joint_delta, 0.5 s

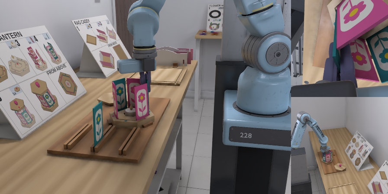R joints 70 20 -2 134 -7 32 -111, 173 -333 106, 0 0 -100, 50 -86 -1, 2. Torso joints 489. Camera 968 -120 356, -91 -25 -32, -25 97 -3

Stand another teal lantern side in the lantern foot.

R501511501503505484504499
